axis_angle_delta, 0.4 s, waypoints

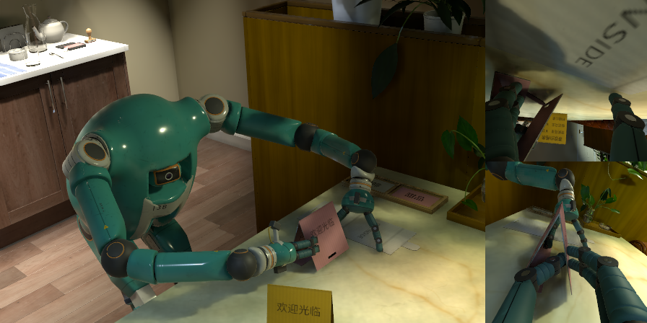R 639 49 823, 10 97 -20, 94 -3 35, 0, tips 0 -6 145, 12 7 146, -12 9 147. L 672 189 769, 26 -63 -73, 91 42 -3, 126, tips 0 75 146, 12 -74 146, -12 -74 147. Base. Camera 1487 -1017 1687, -65 64 -41, 72 69 -7

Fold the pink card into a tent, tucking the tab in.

right position: -0.4 -0.1 -0.4; rotation: -0.03 1.00 0.00 4.3; thumb: 0.0 1.0 -0.5; index: 0.0 -0.7 -0.3; middle: 0.0 -0.8 -0.4
left position: 0.0 0.1 -0.7; rotation: 0.71 -0.64 -0.27 1.5; gripper: 11.7; thumb: 0.0 0.0 0.0; index: 0.0 0.9 0.4; middle: 0.0 0.0 0.0
base: 0.0 0.0 0.0
